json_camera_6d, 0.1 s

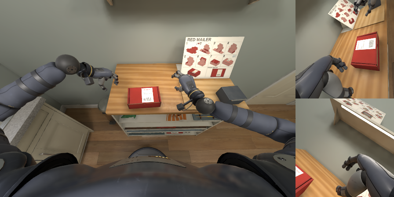R 164 -97 585, -23 -18 96, -23 -94 -23, 52, tips 15 13 124, 23 80 126, 6 81 125, -10 40 66, -22 39 59. L -214 -74 570, 0 54 84, -71 59 -38, 52, tips 15 -13 125, 24 -80 125, 7 -80 125, -10 -40 66, -21 -39 59. Base. Head 0 57. Camera 1496, 0 -54 -84
{"right": {"position": [0.164, -0.097, 0.585], "rotation": [-0.945, 0.276, -0.176, -0.233, -0.945, -0.231], "gripper": 0.052, "thumb": [0.015, 0.013, 0.124], "index": [0.023, 0.080, 0.126], "middle": [0.006, 0.081, 0.125], "ring": [-0.010, 0.040, 0.066], "little": [-0.022, 0.039, 0.059]}, "left": {"position": [-0.214, -0.074, 0.570], "rotation": [0.699, 0.600, -0.389, -0.715, 0.588, -0.379], "gripper": 0.052, "thumb": [0.015, -0.013, 0.125], "index": [0.024, -0.080, 0.125], "middle": [0.007, -0.080, 0.125], "ring": [-0.010, -0.040, 0.066], "little": [-0.021, -0.039, 0.059]}, "base": [0.000, 0.000, 0.000], "head": [-0.002, 0.997]}

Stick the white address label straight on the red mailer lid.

{"right": {"position": [0.164, -0.097, 0.585], "rotation": [-0.945, 0.275, -0.176, -0.232, -0.945, -0.230], "gripper": 0.052, "thumb": [0.015, 0.013, 0.124], "index": [0.023, 0.080, 0.126], "middle": [0.006, 0.081, 0.125], "ring": [-0.010, 0.040, 0.066], "little": [-0.021, 0.039, 0.059]}, "left": {"position": [-0.217, -0.075, 0.570], "rotation": [0.699, 0.600, -0.389, -0.715, 0.586, -0.382], "gripper": 0.052, "thumb": [0.014, -0.013, 0.124], "index": [0.024, -0.080, 0.125], "middle": [0.007, -0.080, 0.125], "ring": [-0.010, -0.040, 0.065], "little": [-0.021, -0.039, 0.059]}, "base": [0.000, 0.000, 0.000], "head": [-0.002, 0.997]}
